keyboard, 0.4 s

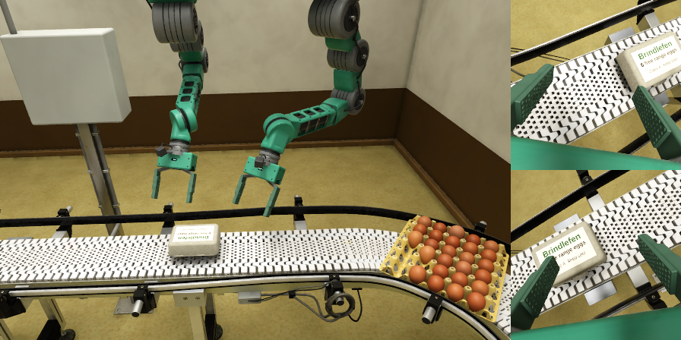R -273 599 877, -15 79 -59, -97 0 24, 104. L -27 606 830, -36 79 -49, -81 0 59, 104. Base. Camera 775, -1 50 86, 100 3 0

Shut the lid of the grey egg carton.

esc
